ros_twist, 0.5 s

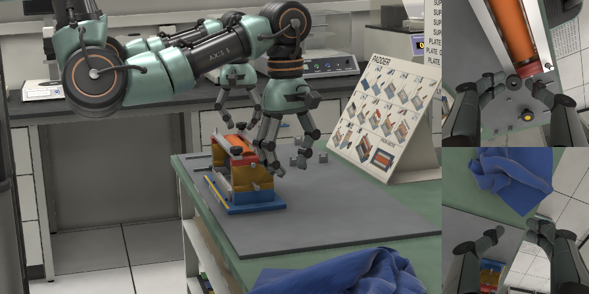R 421 -339 1016, 0 0 -100, -93 -36 0, 36, tips 0 -27 145, 12 26 147, -12 26 147. L 469 230 975, 0 0 -100, -90 45 0, 32, tips 0 25 145, 12 -24 147, -12 -24 146. Base. Camera 84 -1488 1332, 19 96 -23, 98 -20 -5

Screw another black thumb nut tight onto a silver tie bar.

right_twist: {linear: {x: 0.000, y: 0.000, z: 0.000}, angular: {x: 0.00, y: 0.00, z: 0.00}}
right_gripper: {position: 0.036}
right_thumb: {thumb_x: 0.000, thumb_y: 0.000, thumb_z: 0.000}
right_index: {index_x: 0.000, index_y: 0.000, index_z: 0.000}
right_middle: {middle_x: 0.000, middle_y: 0.000, middle_z: 0.000}
left_twist: {linear: {x: 0.001, y: -0.004, z: 0.001}, angular: {x: -0.01, y: 0.01, z: 2.13}}
left_gripper: {position: 0.032}
left_thumb: {thumb_x: 0.000, thumb_y: 0.000, thumb_z: 0.000}
left_index: {index_x: 0.000, index_y: 0.000, index_z: 0.000}
left_middle: {middle_x: 0.000, middle_y: 0.000, middle_z: 0.000}
cmd_vel: {linear: {x: 0.000, y: 0.000}, angular: {z: 0.000}}
